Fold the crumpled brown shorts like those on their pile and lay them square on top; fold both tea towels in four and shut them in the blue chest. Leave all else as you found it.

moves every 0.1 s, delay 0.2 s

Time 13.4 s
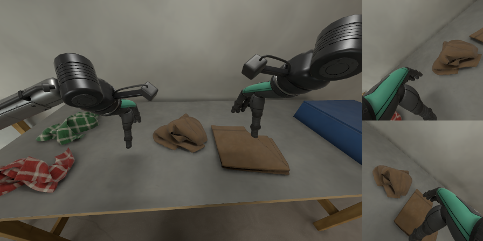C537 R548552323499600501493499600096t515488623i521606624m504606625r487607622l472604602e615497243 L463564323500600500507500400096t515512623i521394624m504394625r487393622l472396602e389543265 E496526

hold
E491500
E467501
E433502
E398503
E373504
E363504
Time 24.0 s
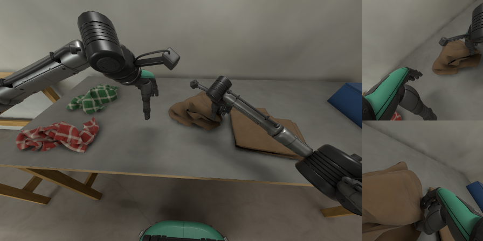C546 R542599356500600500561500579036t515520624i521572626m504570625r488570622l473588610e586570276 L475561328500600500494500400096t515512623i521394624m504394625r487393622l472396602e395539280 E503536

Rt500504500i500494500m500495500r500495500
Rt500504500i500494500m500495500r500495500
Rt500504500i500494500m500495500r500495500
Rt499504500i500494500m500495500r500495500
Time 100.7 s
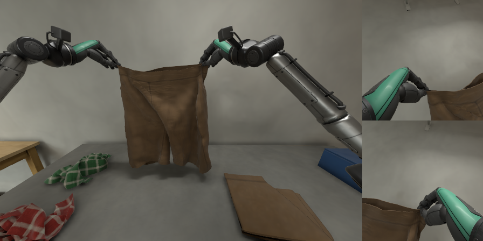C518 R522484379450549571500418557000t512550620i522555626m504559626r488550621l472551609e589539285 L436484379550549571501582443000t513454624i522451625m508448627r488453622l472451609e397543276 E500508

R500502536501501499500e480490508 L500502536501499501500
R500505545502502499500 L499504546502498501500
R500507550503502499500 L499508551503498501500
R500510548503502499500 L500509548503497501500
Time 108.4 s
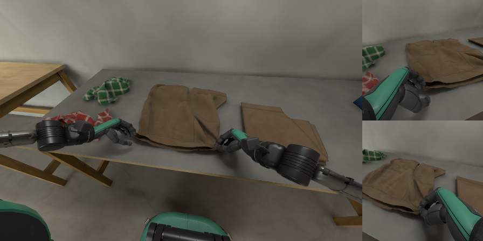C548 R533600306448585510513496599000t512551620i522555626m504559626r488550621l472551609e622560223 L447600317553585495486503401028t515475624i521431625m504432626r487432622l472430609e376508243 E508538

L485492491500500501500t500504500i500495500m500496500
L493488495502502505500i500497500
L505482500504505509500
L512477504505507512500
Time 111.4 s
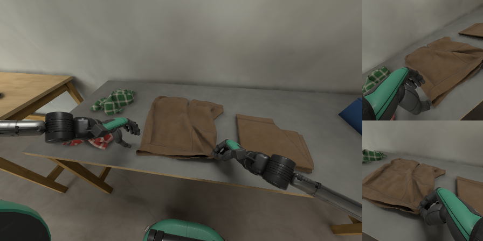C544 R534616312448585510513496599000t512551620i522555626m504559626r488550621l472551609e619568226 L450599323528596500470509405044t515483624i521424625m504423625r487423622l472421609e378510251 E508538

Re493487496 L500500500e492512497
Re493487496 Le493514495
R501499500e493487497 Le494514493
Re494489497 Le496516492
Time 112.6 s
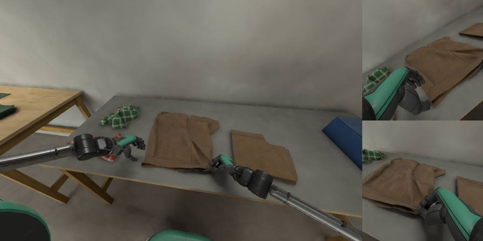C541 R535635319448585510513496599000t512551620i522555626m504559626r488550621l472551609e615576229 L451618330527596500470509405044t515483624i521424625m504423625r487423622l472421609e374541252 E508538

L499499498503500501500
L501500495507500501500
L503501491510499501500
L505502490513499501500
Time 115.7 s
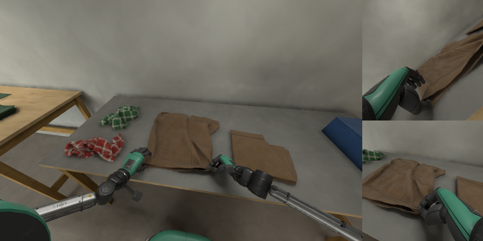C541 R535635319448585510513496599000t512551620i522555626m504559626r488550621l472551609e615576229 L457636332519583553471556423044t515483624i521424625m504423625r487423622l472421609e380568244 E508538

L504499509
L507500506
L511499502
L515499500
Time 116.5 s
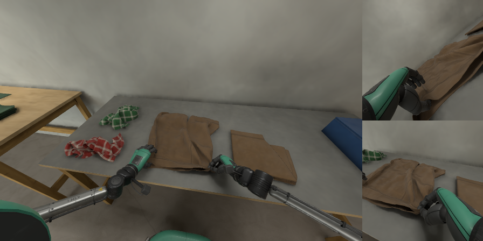C541 R535635319448585510513496599000t512551620i522555626m504559626r488550621l472551609e615576229 L463636335519583553471556422044t515483624i521424625m504423625r487423622l472421609e384574246 E508538

hold
L500500498t500499500r500505500l500504500
L501500497t501491499i500504500m500503500r500506500l500506500
L501501497t500498500i500502500m500502500r500502500l500502500
L501501497t500496500i500505500m500505500r500505500l500505500
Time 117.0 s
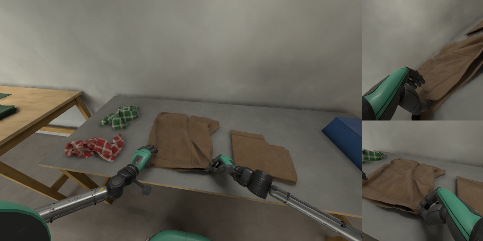C541 R535635319448585510513496599000t512551620i522555626m504559626r488550621l472551609e615576229 L464636335519583553471556422042t515481624i521424625m504424625r487427622l472425609e384574246 E508538

L501501497t499498500i500505500m500505500l500504500
L501500497m500505500r500506500l500505500
L501500497t500497500i500505500m500505500r500505500l500505500
L501500497t500494500i500505500m500505500r500506500l500505500
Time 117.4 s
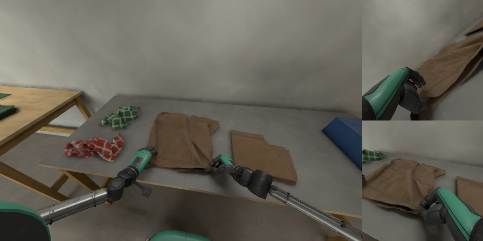C541 R535635319448585510513496599000t512551620i522555626m504559626r488550621l472551609e615576229 L464637334519583553471556422031t515477624i521430625m504430625r487432622l472430609e384574245 E508538

L501501497t500492500i500505500m500505500l500505500
L501501497t500497500i500505500m500505500
Lt500497500i500504500m500504500
Lt501496499i500503499m500502499r500504500l500504500
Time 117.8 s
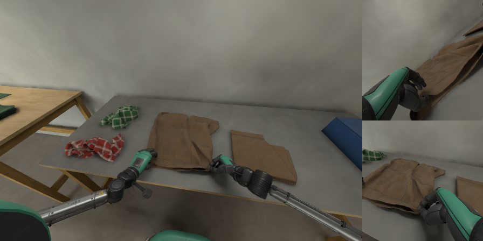C541 R535635319448585510513496599000t512551620i522555626m504559626r488550621l472551609e615576229 L464637333519583553471556422019t515470624i521436625m504436625r487438622l472435609e384575245 E508538

Lt501485496i500507498m500504499l500504500
Lt500498500i500504500m500505500r500505500l501504500
Lt499500502i500502501r500506500l501505500
Lt499503502i500501501m500504500r500506500l500505500
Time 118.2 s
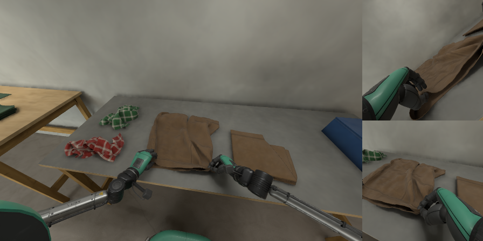C541 R535635319448585510513496599000t512551620i522555626m504559626r488550621l472551609e615576229 L465637332519583553471556422005t516461622i521443624m504441625r487442622l472440609e384575245 E508538

Lt500498501i500504500m500505500r500506500l500505500
Lt500495500i500505500m500505500r500506500l500505500
Lt500495500i500505500m500505500r500506500l500505500
Lt500495500i500505500m500505500l500505500
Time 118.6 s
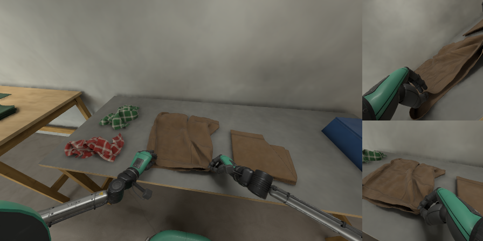C541 R535635319448585510513496599000t512551620i522555626m504559626r488550621l472551609e615576229 L465637332519583553471556422002t515463625i521445625m504446625r487449622l472446609e384575245 E508538

Lt500495500i500505500m500505500l500504500
Lt500493500i500506499m500505500
Lt500492499i500506498
Lt502484495i499509497m501505498
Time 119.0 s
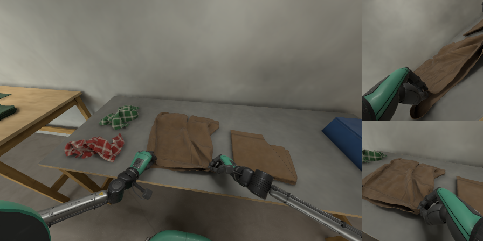C541 R535635319448585510513496599000t512551620i522555626m504559626r488550621l472551609e615576229 L465637332519583553471556422000t514462626i521448626m504450626r487453622l472451609e384575245 E508538

Lt504470487i498517493m501509495
Lt506455477i497525488m502514492
Lt506455476
hold
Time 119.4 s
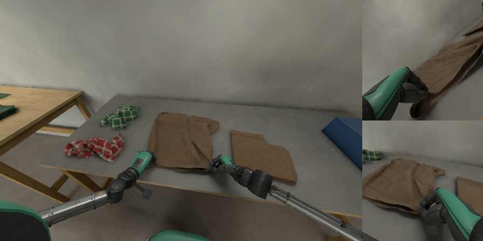C541 R535635319448585510513496599000t512551619i522555626m504559626r488550621l472551609e615576229 L465637332519583553471556422000t513459626i520450626m503451626r487453622l472451609e384575245 E508538

Li497524488
hold
hold
hold
Lt508458477
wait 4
Rt507521488i498480491m501487494r500501500l500501501
Rt505505497i498492496m501495497r499507501l499507501
Rt504485504i500506499m500505499r500514501l499511501
Rt505476505i502511499m501508498r500517501l500514500
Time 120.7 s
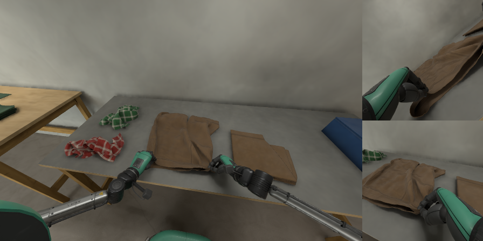C541 R535635319448585510513496599000t511551619i519556626m503559627r488550621l472552609e615576229 L465637332519583553471556422000t512458625i522452625m502450627r487453622l472451609e384575245 E508538

Rt505473506i501513500m500507499r500511499l501509499
Ri501509501m500505500r500506499l501507499
Rt500495500i500502500l501504500
Ri500499500l500503500
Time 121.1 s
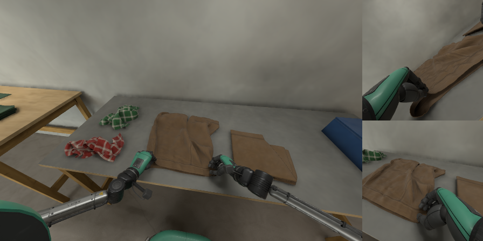C541 R535635319448585510513496599025t515527625i521567625m504567625r487567622l472566609e615576229 L465637332519583553471556422000t512458625i522452625m502450627r487453622l472451609e384575245 E508538

R502498497t499498500i500502500m500503500r500504500l500505500
R505495492t500492500i500509500m500509500r500509500l500510500
R508492487t500489500i500511500m500511500r500511500l500511500
R510491485t500492500l500508500
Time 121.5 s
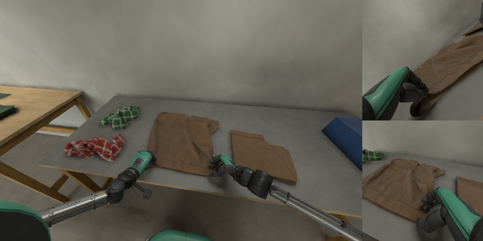C541 R535635318448585510514496599031t515524624i521569625m504569625r487570621l472571609e616575228 L465637332519583553471556422000t512458625i522452625m502450627r487453622l472451609e384575244 E508538

R508492487i500504500
R504496493
hold
hold
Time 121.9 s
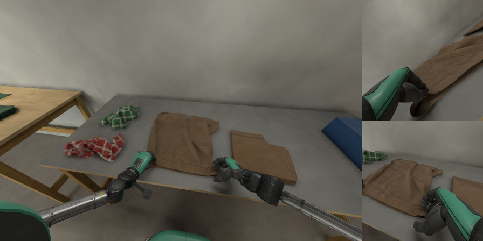C541 R539631313448585510514496599050t515515624i521579625m504579625r487579621l472581609e619570225 L465637332519583553471556422000t512458625i522452625m502450627r487453622l472451609e384575245 E508538

hold
R500499500
R501498500 L500499500
R505493500 L502491502501500500500
R511486501 L505481506503500499500
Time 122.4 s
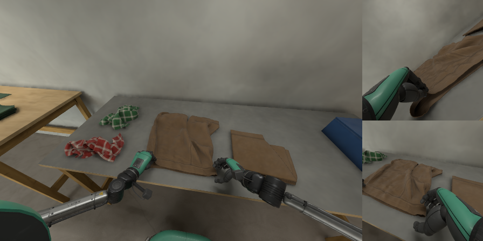C541 R539631313448585510514496599050t515514625i521579625m504579625r487580621l472581609e619570225 L465637332519583553471556422000t512458625i522452625m502450627r487453622l472451609e384575245 E508538

R518477502 L508469510505499498500
R524470502 L510460513506498498500
R525467503 L512454515507498498500e499496511
R525468504 L512453516508499497500e500497512
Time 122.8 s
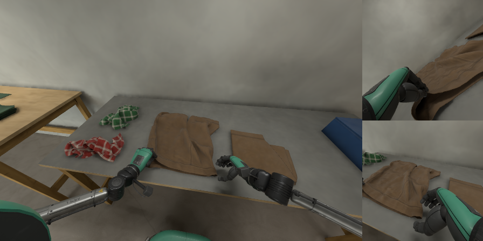C541 R544625313448585510514496599050t515514625i521579625m504579625r487580621l472581609e623561223 L467628335520580557473560425000t512458625i522452625m502450627r487453622l472451609e384573246 E508538

R522471504 L512454517508499497500e502500511
R518473505501499500500 L512454517508499497500e504502511
R515477505504495501500 L513454518507498498500
R514480506508492502500 L512454519505497499500
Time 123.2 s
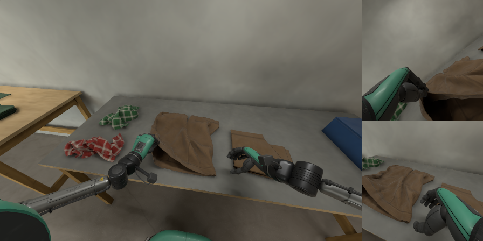C541 R554612315448585511514496599050t515514625i521579625m504579625r487580621l472581609e627547221 L472609342521573565477569431000t512458625i522452625m502450627r487453622l472451609e384573251 E508538

R514482506510490503500 L513454520505497499500
R512484506510490503500 L513456520505497499500
R510486506509491503500 L512463517504498499500
R508489505508493502500 L509471514503498499500e510503518
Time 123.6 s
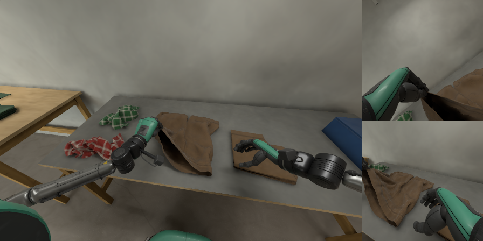C541 R559603317444582514503486599050t515514625i521579625m504579625r487580621l472581609e628540218 L477590350520567571481574436000t512458625i522452625m502450627r487453622l472451609e389576258 E508538

R507492504507494502500 L507475512503498499500
R506492504506495501500 L507476512503498499500
R506492505506494501500 L507474512503498499500
R506492505506494502500 L508473513
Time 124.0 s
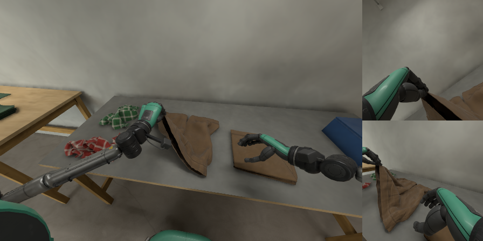C541 R563599319440579517494475597050t515514625i521579625m504579625r487580621l472581609e628538217 L481578356519564575483577438000t512458625i522452625m502450627r487453622l472451609e393577265 E508538

R506491505507494502500 L508473514503498500500
R505491505507494502500 L508474513503498500500
R505492505507494502500 L507475512503498499500
R504492505507494502500 L507476512e511497517
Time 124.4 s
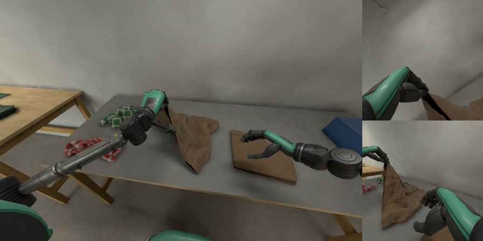C541 R565595322438576519487466593050t515514625i521579625m504579625r487580621l472581609e628538218 L484567362517561577485579441000t512458625i522452625m502450627r487453622l472451609e398579272 E508538

R505491506507493502500e499513501 L508473513503498499500e513496519
R506490508509492502500e498522499 L510466517504498499500
R509489510511490503500e496532500 L511459520505497499500
R511486512513489503500e493539503 L512455521505497499500
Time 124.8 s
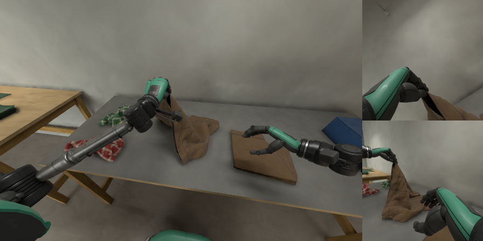C541 R567592324434573520480458588050t515514625i521579625m504579625r487580621l472581609e628543218 L487557367516558580487581443000t512458625i522452625m502450627r487453622l472451609e404577280 E508538

R508485513513489504500e490542508 L512455520505496499500
R506486513512489504500e488541512 L510455519505496499500
R504487513510493505500e487537513 L509456518505496499500
R502488512503500509500e488529507 L508459516505496499500
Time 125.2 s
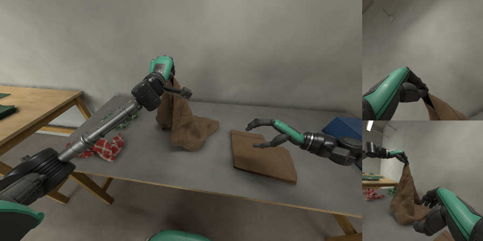C541 R570587329428565521470442575050t515514625i521579625m504579625r487580621l472581609e624559221 L492539376513553584491585448000t512458625i522452625m502450627r487453622l472451609e415573291 E508538

R501489512497507513500e490522500 L507462513504496499500
R501488512495510514500e491518497 L507463512503495500500
R499488512495511514500e490519496 L507463511503495500500
R498489512495511514500e489519497 L507464512503495500500
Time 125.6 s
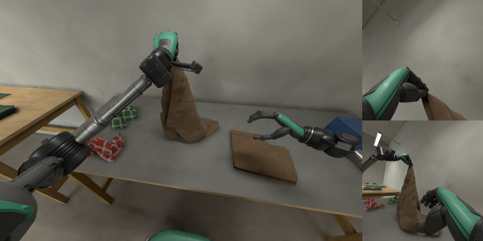C541 R571581334420554525479436574050t515514625i521579625m504579625r487580621l472581609e620569222 L495523382508548587495588452000t512458625i522452625m502450627r487453622l472451609e424566299 E508538

R496489513495511514500e489518498 L506466512503495500500
R495489514495511514500e489517499 L506466511503495500500
R495489514495511514500e489516500 L505466510504495500500
R494490514495511514500e489515501 L505467509503495500500
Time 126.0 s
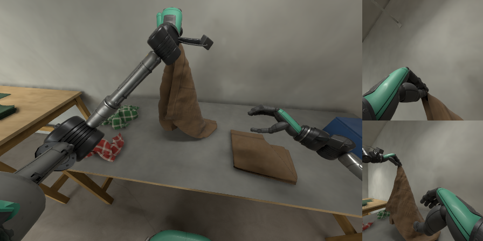C541 R569576340415540534503440580050t515514625i521579625m504579625r487580621l472581609e615576222 L497509388502545589498589455000t512458625i522452625m502450627r487453622l472451609e433558304 E508538

R492490514495511514500e490513503 L505468509503495500500
R491490515495510514500e492510505 L505469508503495500500
R490490515495510515500 L504470508503495500500
R489490516495511515500 L504470507503495500500
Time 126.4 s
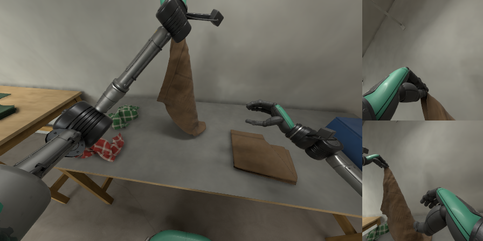C541 R567572346414526544527449582050t515514625i521579625m504579625r487580621l472581609e611581223 L499495392495542591501591458000t512458625i522452625m502450627r487453622l472451609e441549308 E508538

R488492515495510513500 L503473506503496500500
R490493512496508510500 L502479504503497500500
R493496507497505507500 L500485502502497500500
R497498503
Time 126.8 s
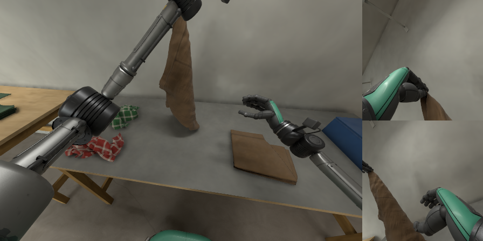C541 R562568353417513554546462580050t515514625i521579625m504579625r487580621l472581609e612581227 L501484395490539592503592461000t512458625i522452625m502450627r487453622l472451609e447542309 E508538

R499499501500501501500
hold
hold
hold
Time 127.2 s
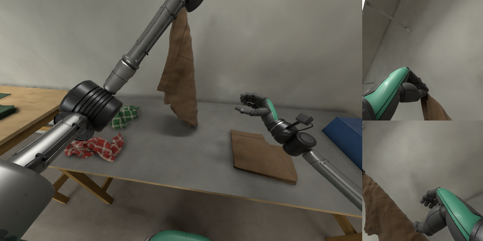C541 R561567355418510557551465579050t515514625i521579625m504579625r487580621l472581609e612581228 L501482395488538592504593463000t512458625i522452625m502450627r487453622l472451609e448540309 E508538

E498491
E494471
E489450
E487445
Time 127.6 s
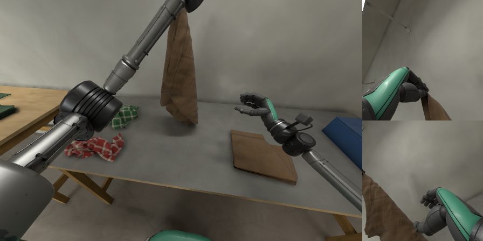C540 R561567355418510557551465579050t515514625i521579625m504579625r487580621l472581609e612581228 L500482395488538592504593463000t512458625i522452625m502450627r487453622l472451609e448541309 E508537

E490459
hold
hold
hold
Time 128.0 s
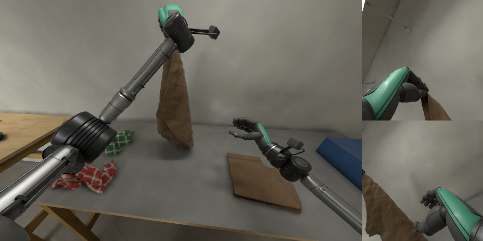C529 R555572356416510553547465581050t515514625i521579625m504579625r487580621l472581609e611585232 L492487393483538591506593463000t512458625i522452625m502450627r487453622l472451609e444545305 E505526

hold
hold
hold
hold
